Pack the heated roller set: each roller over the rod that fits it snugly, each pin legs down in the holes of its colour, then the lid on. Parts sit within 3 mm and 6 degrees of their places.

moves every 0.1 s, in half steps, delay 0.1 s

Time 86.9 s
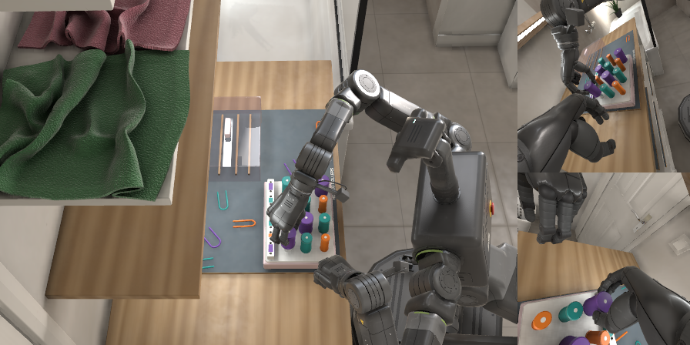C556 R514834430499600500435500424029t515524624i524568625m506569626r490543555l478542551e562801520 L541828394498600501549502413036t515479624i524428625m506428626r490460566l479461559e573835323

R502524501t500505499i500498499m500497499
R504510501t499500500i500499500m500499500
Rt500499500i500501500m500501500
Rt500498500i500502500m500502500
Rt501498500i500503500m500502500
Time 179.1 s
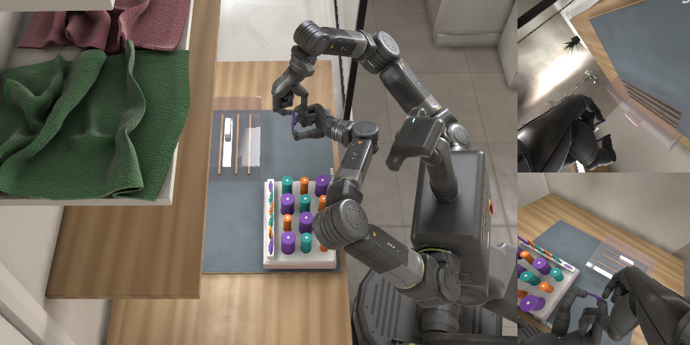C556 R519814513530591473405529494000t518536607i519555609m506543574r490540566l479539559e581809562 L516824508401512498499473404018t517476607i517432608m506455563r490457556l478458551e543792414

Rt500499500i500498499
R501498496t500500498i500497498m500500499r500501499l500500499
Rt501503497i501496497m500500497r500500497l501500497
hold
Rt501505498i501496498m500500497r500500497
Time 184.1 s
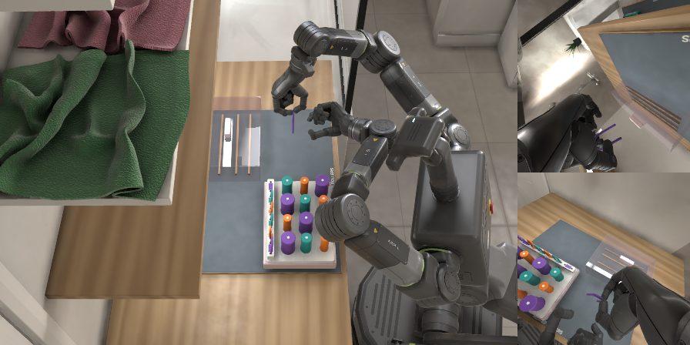C556 R519815512530591473405529494000t518538606i519553608m507545563r490543556l478542551e582808563 L528823508401512498499473404027t516482607i516424608m506457574r490460566l479461560e544791418

hold
R501498498 L505504491
L512516479
L519528462501498498500
L522538446501498496500
L513534432505494487500
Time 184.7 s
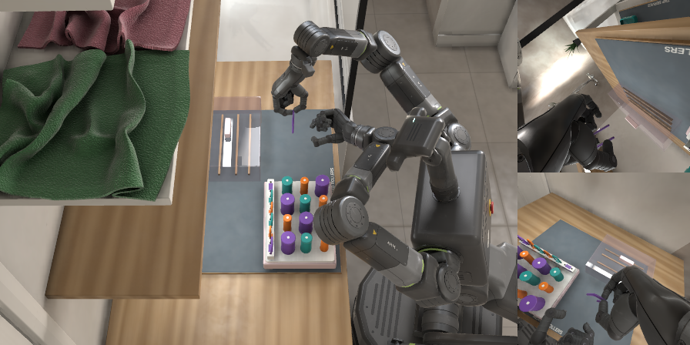C556 R519815512530591473405529494000t518538606i519553608m507545563r490543556l478542551e582808563 L530827504401513498499473404027t516482607i516424608m506457574r490460566l479461560e543792416

L494520421511488476500
L471500412515482467500e474518411
L456488406517480460500e478522389
R499500491503500499500 L449480404519478456500
R494504481504500500500 L446480400520476454500
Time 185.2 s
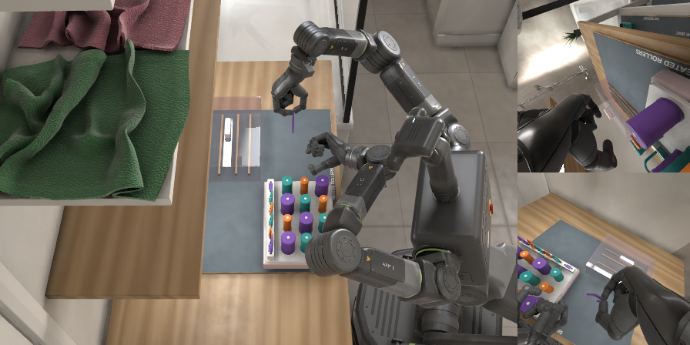C556 R519815512530591473405530495000t518538606i519553608m507545563r490543556l478542551e582808562 L524830480410541488506485401027t516482607i516424608m506457574r490460566l479461560e537797392

R486510463507500498500 L444480400520478454500
R477516447511500500500 L442478399520478452500
R469524429515500499500 L442480399522476453500e512544394
R462530413519500501500 L442480399521476455500
R461532406519498501500 L442480399520476454500
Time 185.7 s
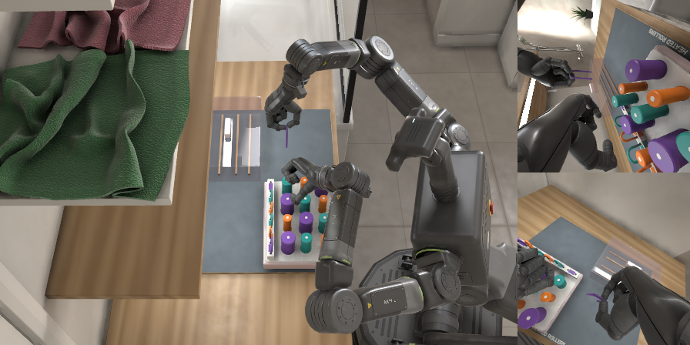C556 R513820498531594483405531498000t518538606i519553608m507545563r490543556l478542551e574806552 L510827455437576483522497403027t516482607i516424608m506457574r490460566l479461560e538809365

R461534406519498501500 L442482399520478454500
R462536415519500501500e456488413 L441482401520478454500
R466536425517500500500e468492422 L443482402519478456500
R477534447513500500500 L446482405518478458500
R491532473 L448484410517478460500e510514478
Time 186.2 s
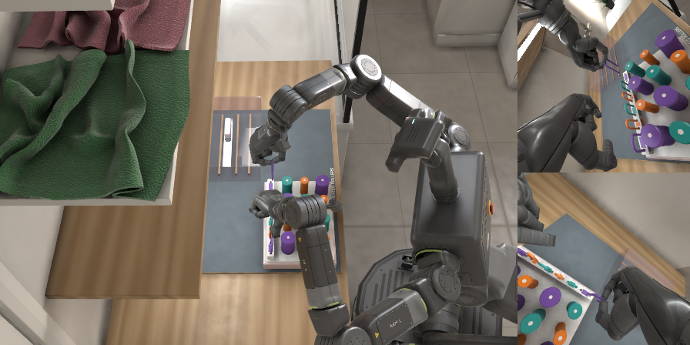C556 R504829479531595497405531501000t518538606i519553608m507545563r490543556l478542551e565803535 L498824432471595489539502408027t516482607i516424608m506457574r490460566l479461560e542817353

R498526493 L455486421516482463500
L464490437513486471500
L475494454508490479500
L483494470505492487500
L493494485503496493500
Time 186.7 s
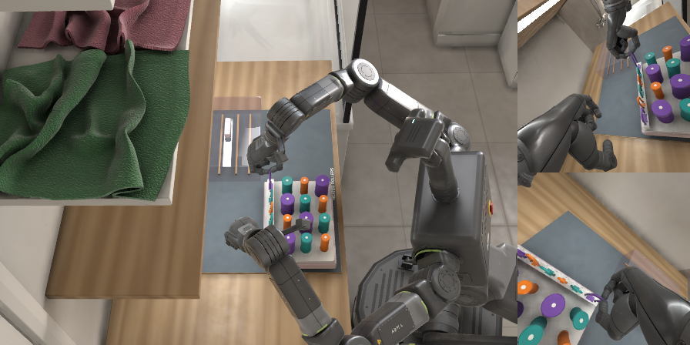C556 R503833477531595498405531502000t518538606i519553608m507545563r490543556l478542551e563805533 L489823415499600500551500414027t516482607i516424608m506457574r490460566l479461560e543820349

R504498501
hold
hold
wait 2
R502498505 L502496505
hold
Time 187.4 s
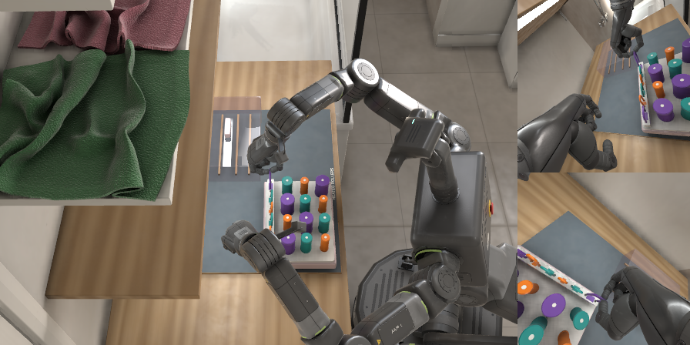C556 R503833477531595498405531502000t518538606i519553608m507545563r490543556l478542551e563805533 L489822414500600500552500414027t516482607i516424608m506457574r490460566l479461560e543820349

hold
hold
Rt501504499i500495497r500500499 L504498501
hold
R504502501
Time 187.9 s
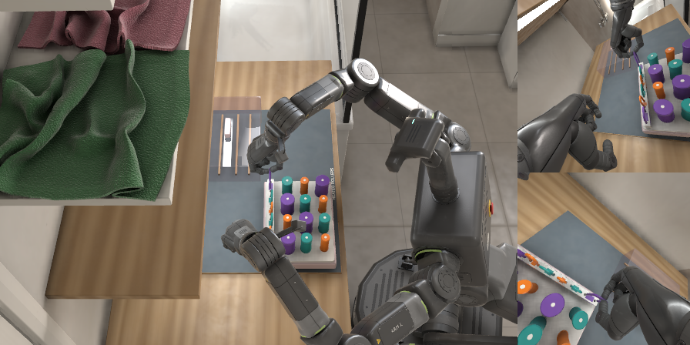C556 R503833478531595498405531502000t518538606i519553608m507545563r490543556l478542551e563805533 L489822415500600500552500414027t516482607i516424608m506457574r490460566l479461560e543820349

R506510502498498499500
R505516504
R503516503497498501500
R502514501
R504516500
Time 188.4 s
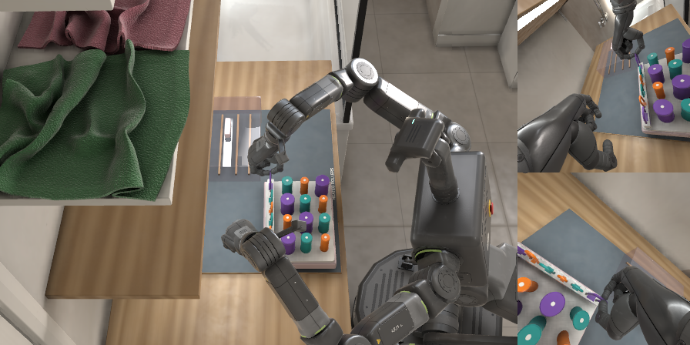C556 R503836478531595497405531500000t518538606i519553608m507545563r490543556l478542551e563806535 L489822415500600500552500414027t516482607i516424608m506457574r490460566l479461560e543820349

R504518501
R503518503
R502514501
R502508501500500500500
hold
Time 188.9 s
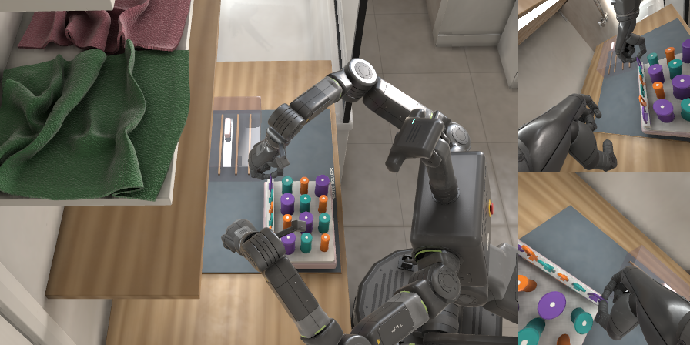C556 R503841478531595497405531500000t518538606i519553608m507545563r490543556l478542551e563809537 L489822415500600500552500414027t516482607i516424608m506457574r490460566l479461560e543820349

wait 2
Rt500502499i500498499
Rt500501500i500499500
Rt500499500i500501500
Rt500498500i500502500
Rt500497499i500502499
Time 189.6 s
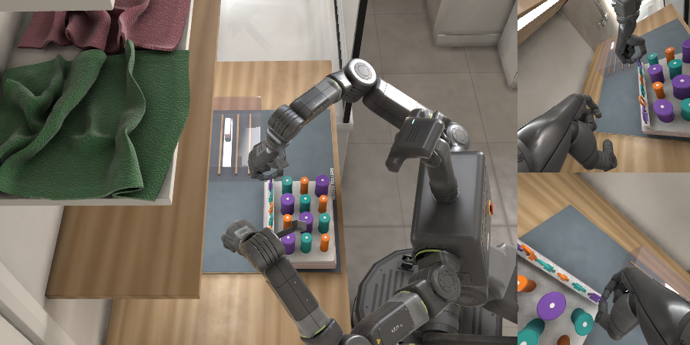C556 R503841478531595497405531500000t518537607i519554608m507545563r490543556l478542551e563809537 L489822415500600500552500414027t516482607i516424608m506457574r490460566l479461560e543820349

Rt500497500i499503499
Rt500497500i499505500m500499502r500499501l500499501
Rt500499500m500499505r500499502
Rm500498507r500498506l500499504
Rm500499507r500499504l501497505
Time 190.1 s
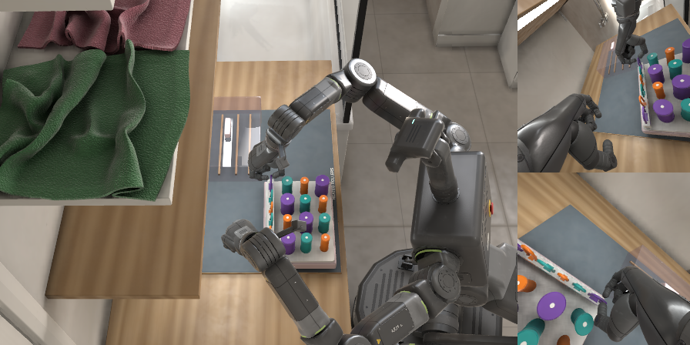C556 R503841478531595497405531500004t518533606i518560608m507544566r490542557l478541551e563809537 L489822415500600500552500414027t516482607i516424608m506457574r490460566l479461560e543820349

R504490501i500501500m499500506r500498504l501498506
R504476501r500498503l501500503
R504464501r500499503l500501503
R504464501m500500502l500500502
R504472501r500500502l500500502
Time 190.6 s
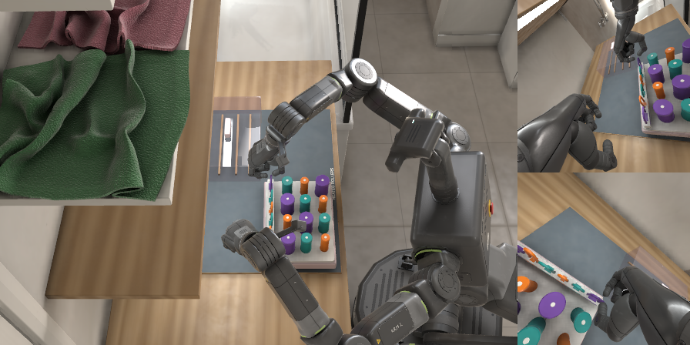C556 R503838478531595497405531500004t518534606i518561608m506543573r490539563l479539558e563807536 L489822415500600500552500414027t516482607i516424608m506457574r490460566l479461560e543820349

R502484501r500500502
Rr500501501
Rr500501501
hold
hold
B500500509
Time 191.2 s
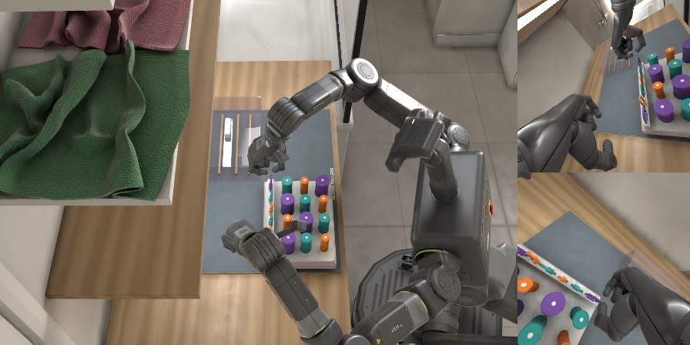C556 R503834478531595497405531500004t518533606i518561608m506543574r490540566l478539560e563806534 L489822415500600500552500414027t516482607i516424608m506457574r490460566l479461560e543820349

B501499526
B501499545
B501499557
B501499561
B502498554
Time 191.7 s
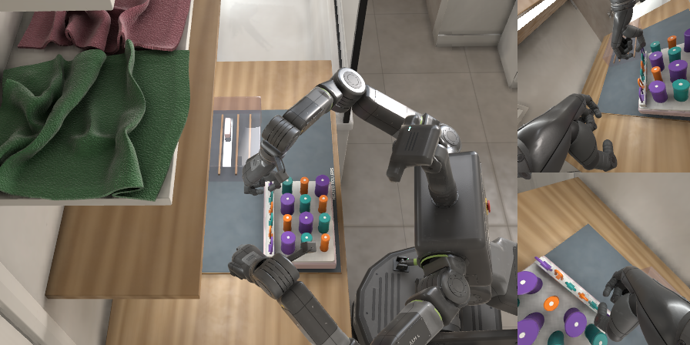C556 R500834459531595501406531487004t518533606i518561608m506543574r490540566l478539560e554806525 L494822395500600500562500422027t516482607i516424608m506457574r490460566l479461560e554820339

B501499541
B501499522
hold
hold
hold
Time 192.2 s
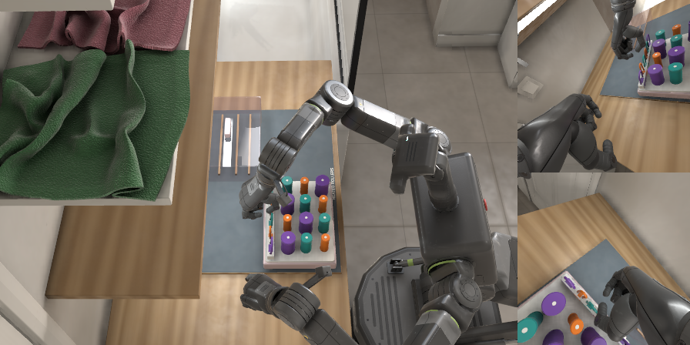C556 R499834446531595504407531478004t518533606i518561608m506543574r490540566l478539560e545806515 L499822382500600500570500428027t516482607i516424608m506457574r490460566l479461560e567820330

hold
hold
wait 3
Rt500498503i500502503m500500502
Rt500489512i498513513m499499513
Rt500476518i499528517m499515536
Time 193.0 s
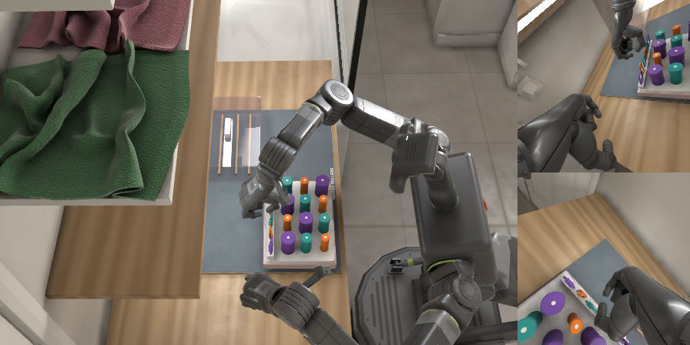C556 R499834446531595504407531478004t518533606i518562609m506543575r490540566l478539560e545806515 L499822382500600500570500428027t516482607i516424608m506457574r490460566l479461560e567820330

Rt500465515i503538512m498547547
Rt498468506i504528503m500561535
Rt498479500i503515499m501549515
Rt498489498i504505499m502524501
hold
